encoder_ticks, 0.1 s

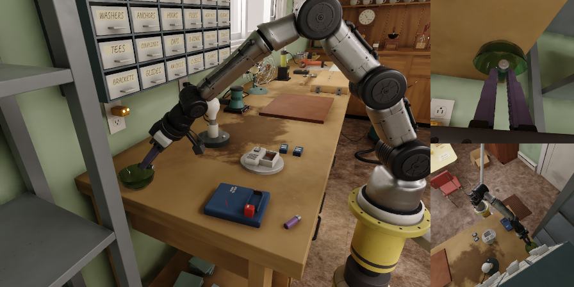R joints 22 31 6 92 -39 14 48, 563 -270 83, 52 -38 -76, 59 81 0, 13. Camera 545 374 429, -24 -87 -43, -96 28 -3
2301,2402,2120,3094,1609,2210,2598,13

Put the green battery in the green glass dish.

2305,2421,2114,3078,1622,2210,2582,0
